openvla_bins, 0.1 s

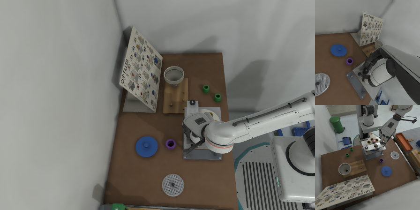R 153 144 1040, 10 54 84, -36 -76 54, 30, tips 22 41 176, 33 92 178, 9 92 178, -14 57 94, -30 55 85. Base. Camera 1173, -10 -54 -84

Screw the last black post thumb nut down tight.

128 129 128 128 128 128 54 127 123 129 129 130 129 128 130 129 127 127 130 128 128 130 128 128 128
